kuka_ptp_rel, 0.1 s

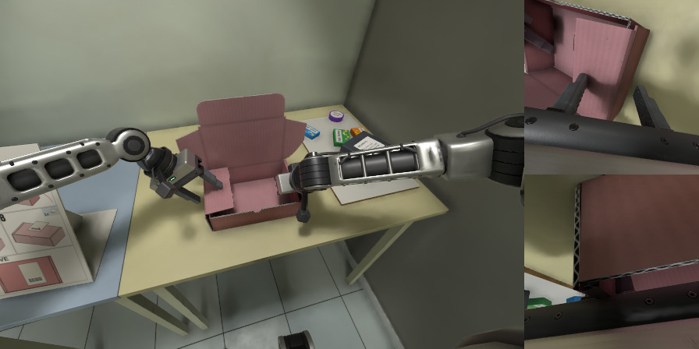R joints 74 42 -107 105 32 -57 84, 501 -162 22, 56 3 -83, -5 100 0, 10. L joints 71 38 -88 88 97 -54 45, 478 65 72, 3 -54 -84, -3 84 -54, 66. Torso joints 369. Base. Head -10 47. Camera 116 -13 502, 67 -12 -73, -18 -98 0

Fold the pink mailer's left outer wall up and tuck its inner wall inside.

R: PTP_REL {A1 -0.02, A2 -0.02, A3 0.00, A4 -0.06, A5 0.02, A6 0.05, A7 -0.02}
L: PTP_REL {A1 2.38, A2 -2.42, A3 -3.16, A4 1.57, A5 -7.57, A6 -0.44, A7 7.37}
L: GRIP(62.0)
